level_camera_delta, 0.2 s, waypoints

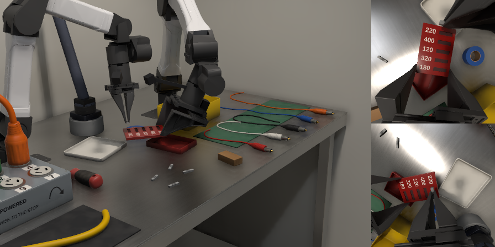R -164 440 1308, 9 98 -19, -97 5 -22, 5. L -74 470 1320, -42 90 -8, -20 -1 98, 73. Camera 529, -1 33 94, 100 2 0

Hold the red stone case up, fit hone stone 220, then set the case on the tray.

R501512503502498501495 L500500500500500500495
